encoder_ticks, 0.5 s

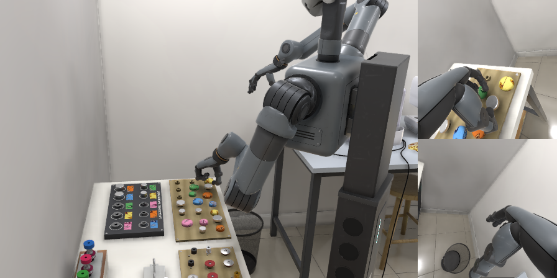R joints 18 140 -52 123 -34 14 156, 444 -413 306, 0 0 -100, 100 0 0, 96, tips 17 -13 122, 29 106 123, 6 107 125, -18 107 121. L joints 15 16 -61 97 -15 -78 73, 469 -21 27, 0 0 -100, -100 -8 0, 21, tips 17 -20 108, 26 -73 109, 6 -44 74, -13 -40 67. Torso joints 689. Base. Camera -336 1243 818, 50 -78 -37, -84 -54 2
2258,3638,1456,3442,1663,2207,3820,96,17,-13,122,29,106,123,6,107,125,-18,107,121,2222,2226,1349,3154,1880,1160,2884,21,17,-20,108,26,-73,109,6,-44,74,-13,-40,67,689,0,0,2048

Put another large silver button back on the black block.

2258,3638,1456,3442,1663,2207,3820,96,17,-13,122,29,106,124,6,107,125,-18,107,121,2218,2224,1344,3126,1871,1188,2897,16,17,-23,107,26,-69,109,6,-44,74,-13,-40,67,689,0,0,2048
